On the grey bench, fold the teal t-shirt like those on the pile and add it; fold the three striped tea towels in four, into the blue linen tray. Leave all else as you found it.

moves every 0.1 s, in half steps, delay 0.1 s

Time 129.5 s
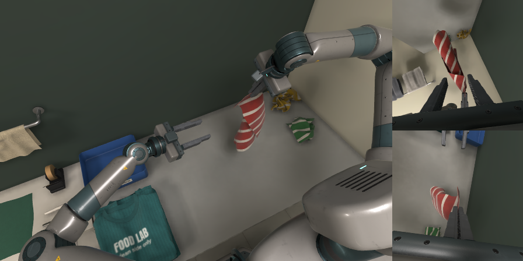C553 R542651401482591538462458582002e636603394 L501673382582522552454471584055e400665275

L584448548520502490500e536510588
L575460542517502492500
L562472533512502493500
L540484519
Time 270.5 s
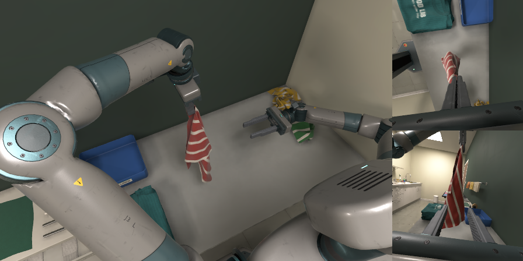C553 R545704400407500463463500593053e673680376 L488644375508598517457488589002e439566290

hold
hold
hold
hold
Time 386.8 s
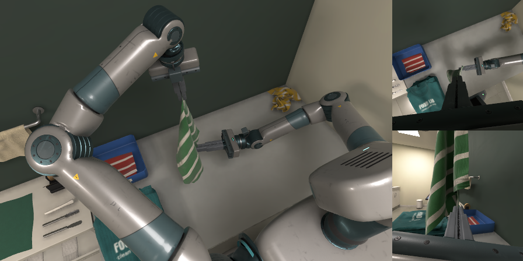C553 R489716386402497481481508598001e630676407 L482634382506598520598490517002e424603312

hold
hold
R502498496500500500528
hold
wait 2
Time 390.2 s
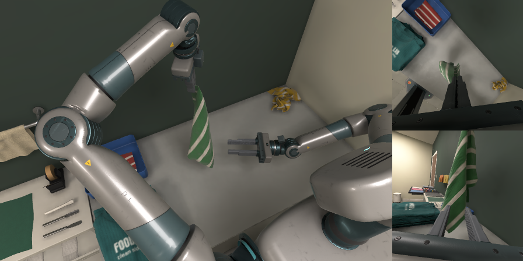C553 R525716388400500505505500600039e667679392 L490634391505597522518477596002e431595316

R520498496500510500500 L511498510501452489500
R518498495500510500500e512500493 L513498510501452489500
R518500495500510500500 L513498510500452491500
R518500495500510500500 L513498510498454490500
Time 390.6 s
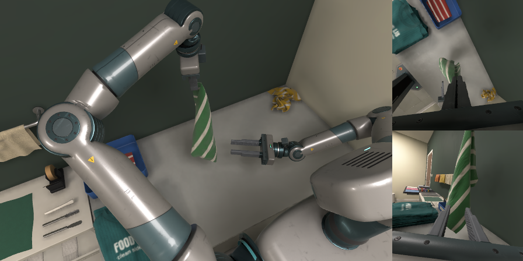C553 R528716388401500510510500599039e671679389 L492634393505597523491477597002e433593317

R517498497500510500500 L511498510499454488500
R517498497500508500500 L511498510499452488500
R516496499502510501500 L511498510499452488500
R515498496502510501500 L511498510499452488500
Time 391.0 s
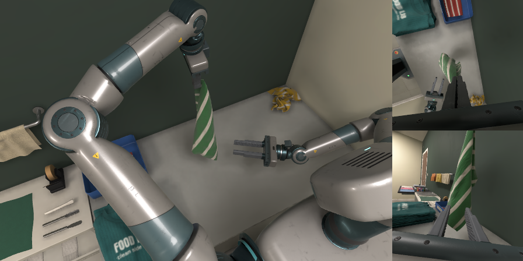C553 R531716388401500516516500599039e673679388 L494634396504597523465480591002e436591318

R517498497500510500500 L511498510501452489500e516486508
R516498499500510500500 L511498510501452489500e515486505
R516498499500510500500 L511498510501452489500e517486506
R516498499500510500500 L511498510499454488500e516490508
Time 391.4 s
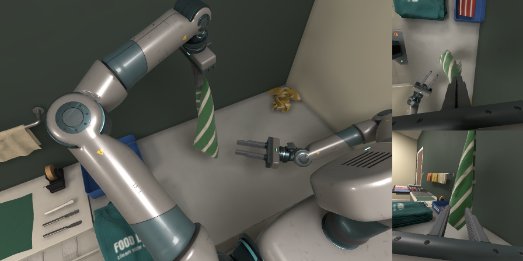C553 R534716388402500521521500598039e675680386 L496634398504597524441483579002e438589319

R516498499500510500500 L511496510499454488500
R516498499500510500500 L511498510499454488500
R512498499500508500500 L509498509501456489500
R508498497 L506498505502470492500
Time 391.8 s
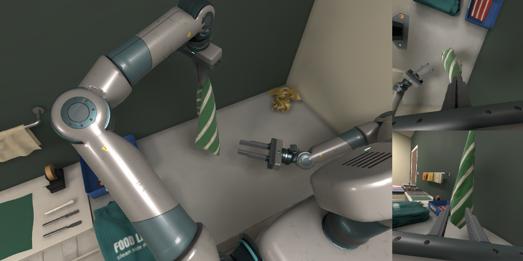C553 R536716388404500527527500596039e676680385 L498634400504597524422488561002e441587320

hold
L499498497501494498500
hold
hold
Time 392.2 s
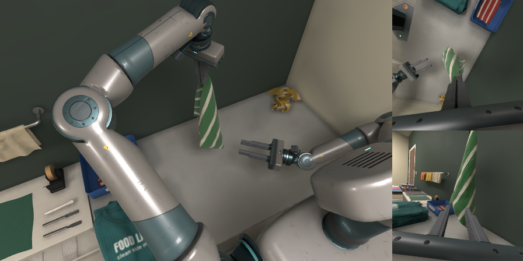C553 R537716388404500528528500596039e677680384 L498634401504597525415490552002e442586320

hold
R501498498500504500500 L502498501499486497500
R503498499501508498500 L505498504499470493500
R505498498501510498500 L507498508498458490500
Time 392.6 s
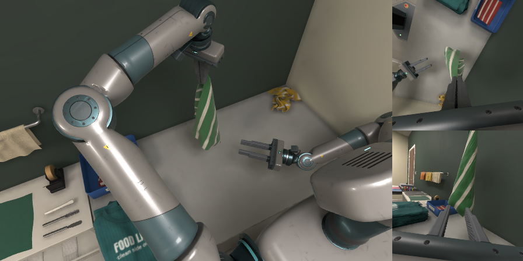C553 R537716389404500529529500596039e677680384 L498634401504597524414491550002e442586320

R509500500501510498500 L509498509499454488500
R509498500500510500500 L511498510499454488500
R509498500502510501500 L511498510501452489500
R506498501502510501500 L511498510501452489500
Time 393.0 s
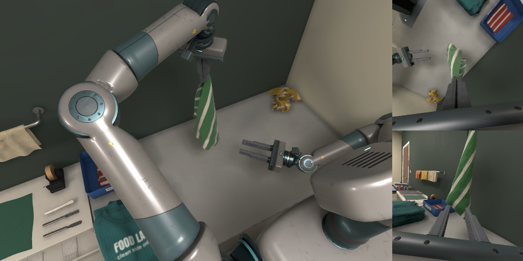C553 R539716389406500534534500594039e677681383 L500634403503597524404497527002e444585321

R506498501500510500500 L511498510502452487500
R506498501500510500500 L511498510500452487500
R507498499500510500500 L511498510500452487500
R507498499500510500500 L510498511499452488500e523488508
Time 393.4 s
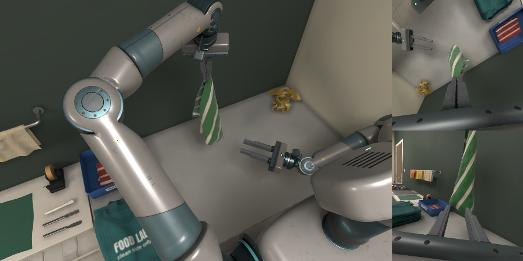C553 R540716390408500539539500592039e677683383 L502634405503597525400503500002e447583322

R506498501500510500500 L510498511501454489500e523486507
R504498500500510500500 L511496510501454489500
R504498500500510500500 L512498508502454487500
R503498499500510500500 L511496510500452487500
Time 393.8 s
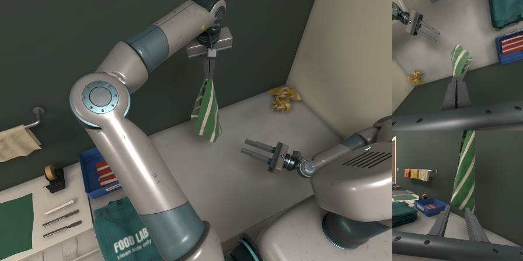C553 R541716390410500544544500590039e677684382 L504634408503597525404509474002e450581323

R502498501500510500500 L509498509500452487500
R500498500500510500500 L510498511499452488500
R500498500500510500500 L511498510501454489500
R501498498500510500500 L513498510502454487500
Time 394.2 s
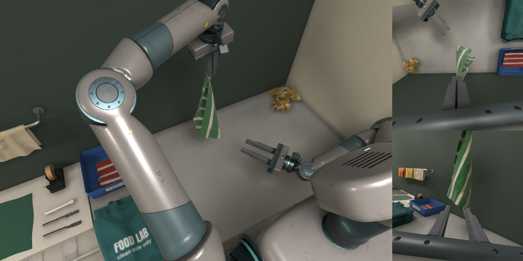C553 R541716391413500549549500587039e676686382 L506634410503597526415516450002e453579324

R501498498500510500500 L511498510502452487500
R500498500502510501500 L511498510500452487500
R500498500502510501500 L509498509500452487500
R501498503500510500500 L511498510500454487500
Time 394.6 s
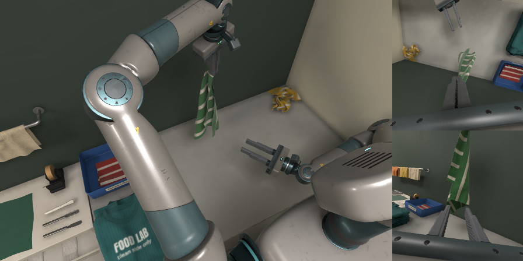C553 R542716391416500554554500584039e674689382 L508634412502596526432521430002e456578325

R500498500500510500500 L511498510502452487500
R500498500500510500500 L511498510502452487500
R500498500500510500500 L511496510501452489500
R500498500500510500500 L511498510499454488500
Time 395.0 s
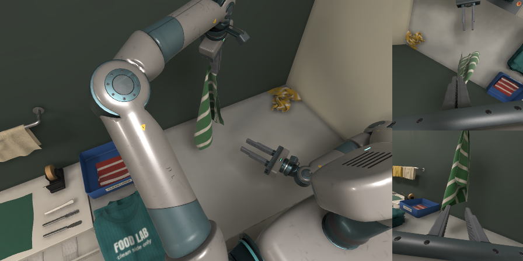C553 R542716391419500559559500581039e672692382 L510634414502596527455525414002e459576325

R500498500500510500500 L511498510500454487500
R500498500500510500500 L511498510500454487500
R500498500500510500500e480512504 L511498510500452487500e526490506
R500498500501510498500 L509498509502452487500
